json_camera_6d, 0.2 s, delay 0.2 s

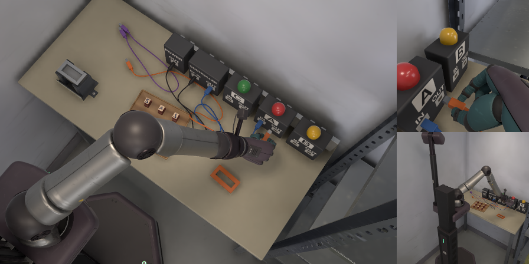R 205 21 1426, 25 -25 94, 89 44 -12, 3, tips 18 34 124, 16 60 125, 7 45 64, -10 43 57, -22 42 51. Camera 1461, 0 -29 -96
{"arm": {"position": [0.205, 0.021, 1.426], "rotation": [0.381, -0.863, -0.333, 0.889, 0.440, -0.123], "gripper": 0.003, "thumb": [0.018, 0.034, 0.124], "index": [0.016, 0.060, 0.125], "middle": [0.007, 0.045, 0.064], "ring": [-0.010, 0.043, 0.057], "little": [-0.022, 0.042, 0.051]}}

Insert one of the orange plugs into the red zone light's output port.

{"arm": {"position": [0.219, 0.029, 1.458], "rotation": [0.437, -0.843, -0.315, 0.854, 0.499, -0.150], "gripper": 0.000, "thumb": [0.017, 0.041, 0.122], "index": [0.016, 0.053, 0.123], "middle": [0.007, 0.045, 0.063], "ring": [-0.010, 0.043, 0.056], "little": [-0.022, 0.042, 0.051]}}
